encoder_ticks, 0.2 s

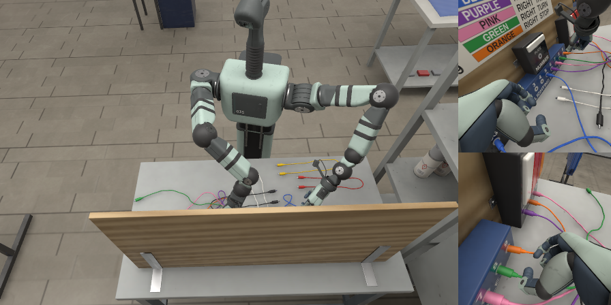R joints 96 -14 55 71 75 12 100, 551 3 73, 53 31 -79, 5 -94 -33, 11, tips 15 23 91, 14 56 91, 5 36 62, -8 34 57. L joints 157 54 -23 125 -13 -7 -54, 398 286 150, -10 -42 -90, -97 25 -1, 10, tips 14 -23 91, 14 -56 92, 5 -36 63, -8 -34 56. Torso joints 828. Base. Camera 995 154 1247, -57 -16 -81, -24 97 -3
3144,1892,2673,2859,2899,2180,3190,11,15,23,91,14,56,91,5,36,62,-8,34,57,3835,2662,1784,3471,1905,1963,1430,10,14,-23,91,14,-56,92,5,-36,63,-8,-34,56,828,0,0,2048

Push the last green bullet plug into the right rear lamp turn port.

3218,1930,2602,3006,2896,2117,3334,11,14,23,90,14,56,92,5,37,63,-8,34,55,3837,2661,1784,3469,1906,1960,1433,10,15,-22,91,14,-56,92,5,-36,63,-8,-34,56,826,0,0,2048
